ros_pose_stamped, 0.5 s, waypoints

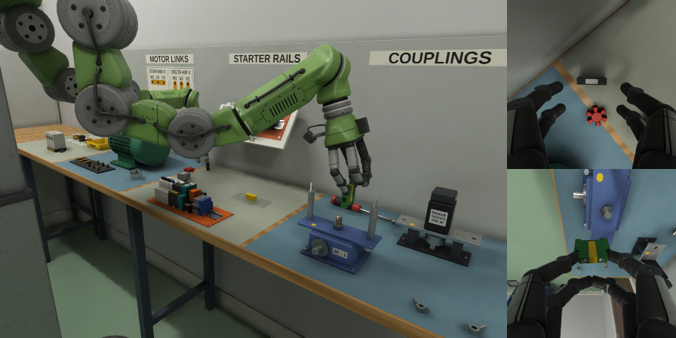R 389 -607 203, 3 -35 -94, 100 7 0, 36, tips 18 -23 146, 18 29 148, -18 5 139, -18 -5 139. L 680 188 65, 14 -10 -99, -62 -78 0, 81, tips 19 48 147, 18 -48 147, -18 -48 147, -18 48 147. Base. Camera -258 -831 439, 75 59 -30, 62 -79 1
right_pose: {position: {x: 0.3891, y: -0.6074, z: 0.2032}, orientation: {x: 0.670, y: 0.720, z: -0.121, w: 0.130}}
right_gripper: {position: 0.0355}
right_thumb: {thumb_x: 0.0185, thumb_y: -0.0227, thumb_z: 0.1459}
right_index: {index_x: 0.0184, index_y: 0.0288, index_z: 0.1477}
right_middle: {middle_x: -0.0184, middle_y: 0.0048, middle_z: 0.1391}
right_ring: {ring_x: -0.0184, ring_y: -0.0049, ring_z: 0.1391}
left_pose: {position: {x: 0.6795, y: 0.1885, z: 0.0648}, orientation: {x: 0.941, y: -0.328, z: 0.082, w: 0.026}}
left_gripper: {position: 0.0806}
left_thumb: {thumb_x: 0.0188, thumb_y: 0.0485, thumb_z: 0.1471}
left_index: {index_x: 0.0184, index_y: -0.0482, index_z: 0.1465}
left_middle: {middle_x: -0.0184, middle_y: -0.0477, middle_z: 0.1466}
left_ring: {ring_x: -0.0184, ring_y: 0.0475, ring_z: 0.1468}
base: {forward: 0.0000, left: 0.0000, turn_left: 0.000}

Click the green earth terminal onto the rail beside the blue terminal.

right_pose: {position: {x: 0.4990, y: -0.4751, z: 0.2032}, orientation: {x: 0.680, y: 0.712, z: -0.123, w: 0.126}}
right_gripper: {position: 0.0207}
right_thumb: {thumb_x: 0.0189, thumb_y: 0.0114, thumb_z: 0.1271}
right_index: {index_x: 0.0184, index_y: -0.0235, index_z: 0.1151}
right_middle: {middle_x: -0.0184, middle_y: -0.0193, middle_z: 0.1234}
right_ring: {ring_x: -0.0184, ring_y: 0.0194, ring_z: 0.1234}
left_pose: {position: {x: 0.6800, y: 0.1890, z: 0.0644}, orientation: {x: 0.941, y: -0.328, z: 0.082, w: 0.027}}
left_gripper: {position: 0.0800}
left_thumb: {thumb_x: 0.0188, thumb_y: 0.0484, thumb_z: 0.1471}
left_index: {index_x: 0.0184, index_y: -0.0482, index_z: 0.1467}
left_middle: {middle_x: -0.0184, middle_y: -0.0471, middle_z: 0.1467}
left_ring: {ring_x: -0.0184, ring_y: 0.0472, ring_z: 0.1467}
base: {forward: 0.0001, left: 0.0000, turn_left: 0.000}
